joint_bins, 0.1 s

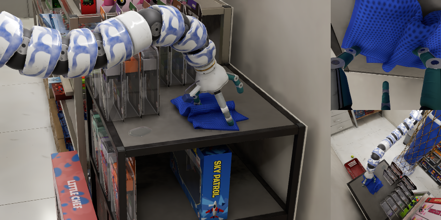R joints -30 11 15 17 28 -25 -63, 887 -7 878, 45 19 -87, 9 96 25, 123, tips 0 -69 147, 60 36 147, -61 35 147. Torso joints 727. Camera 343 -1243 1472, 26 87 -41, 96 -29 1

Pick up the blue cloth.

135 128 127 128 138 127 108 224 128 128 128 128 128 128 128 128 128 128
